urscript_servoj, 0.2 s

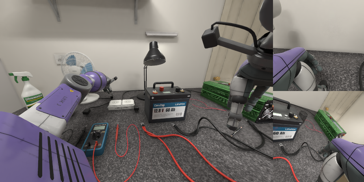R joints 136 12 -62 100 69 -115 78, 483 38 230, 0 0 -100, 100 0 0, 96, tips 15 -12 123, 21 106 124, 4 106 125, -13 107 122. L joints -32 118 28 34 97 -36 76, 546 781 57, 43 11 -90, -3 -99 -14, 36, tips 15 -21 124, 23 -72 125, 6 -72 125, -10 -40 66. Torso joints 337. Base. Head 46 20. Camera 177 67 358, 66 67 -34, 72 -70 0
servoj([2.3702, 0.2043, -1.0775, 1.7526, 1.2047, -2.0119, 1.3626]) # right
rq_move(0) # right
set_thumb([0.015, -0.012, 0.123]) # right
set_index([0.021, 0.106, 0.124]) # right
set_middle([0.004, 0.106, 0.125]) # right
set_ring([-0.013, 0.107, 0.122]) # right
servoj([-0.5533, 2.0544, 0.4875, 0.5995, 1.6891, -0.6296, 1.3295]) # left
rq_move(160) # left
set_thumb([0.015, -0.021, 0.124]) # left
set_index([0.023, -0.072, 0.125]) # left
set_middle([0.006, -0.072, 0.125]) # left
set_ring([-0.010, -0.040, 0.066]) # left
set_torso([0.337])
set_base([0.000, 0.000, 0.0000])
set_head([0.7982, 0.3497])

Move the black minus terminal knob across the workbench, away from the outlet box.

servoj([-0.5629, 2.0574, 0.4922, 0.5912, 1.6947, -0.6272, 1.3242]) # left
rq_move(159) # left
set_index([0.024, -0.073, 0.125]) # left
set_ring([-0.010, -0.040, 0.067]) # left
set_base([0.000, 0.000, 0.0001])
